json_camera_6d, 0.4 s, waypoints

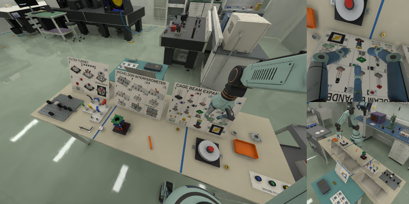R 323 67 562, 0 62 79, -81 -46 36, 51, tips 0 -34 147, 29 17 147, -29 17 146. Base. Camera 699, 0 -63 -78
{"arm": {"position": [0.323, 0.067, 0.562], "rotation": [-0.587, 0.634, -0.503, -0.809, -0.463, 0.361], "gripper": 0.051, "thumb": [0.000, -0.034, 0.147], "index": [0.029, 0.017, 0.147], "middle": [-0.029, 0.017, 0.146]}, "base": [0.000, 0.000, 0.000]}

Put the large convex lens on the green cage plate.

{"arm": {"position": [0.489, 0.068, 0.548], "rotation": [-0.535, 0.665, -0.521, -0.845, -0.413, 0.341], "gripper": 0.051, "thumb": [0.000, -0.034, 0.147], "index": [0.029, 0.017, 0.147], "middle": [-0.029, 0.016, 0.147]}, "base": [0.000, 0.000, 0.000]}
